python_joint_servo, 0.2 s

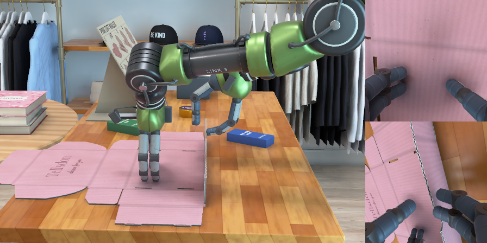R joints -59 -18 101 -69 -71 -90, 373 -37 92, 46 -11 -88, -86 18 -48, 23, tips 0 -22 145, 12 21 147, -12 15 145. L joints -14 7 73 41 -73 95, 484 49 19, 1 0 -100, 1 -100 0, 49, tips 0 34 145, 12 -33 146, -12 -32 146. Torso joints 755. Base. Camera 370 1125 422, 4 -96 -27, -100 -5 0
right.servo_j([-1.038, -0.311, 1.755, -1.213, -1.231, -1.578])
right.gripper.move(0.023)
right.move_thumb(0.000, -0.022, 0.145)
right.move_index(0.012, 0.021, 0.147)
right.move_middle(-0.012, 0.015, 0.145)
left.servo_j([-0.246, 0.130, 1.272, 0.707, -1.276, 1.652])
left.gripper.move(0.049)
left.move_thumb(0.000, 0.034, 0.145)
left.move_index(0.012, -0.033, 0.146)
left.move_middle(-0.012, -0.032, 0.146)
torso.move(0.755)
base.move(0.000, 0.000, 0.000)

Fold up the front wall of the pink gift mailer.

right.servo_j([-0.861, -0.298, 1.722, -1.166, -0.920, -1.707])
right.gripper.move(0.020)
right.move_index(0.012, 0.021, 0.146)
right.move_middle(-0.012, 0.009, 0.143)
left.servo_j([-0.250, 0.138, 1.229, 0.704, -1.256, 1.634])
left.gripper.move(0.065)
left.move_thumb(0.000, 0.045, 0.147)
left.move_index(0.012, -0.035, 0.147)
left.move_middle(-0.012, -0.037, 0.148)
torso.move(0.754)
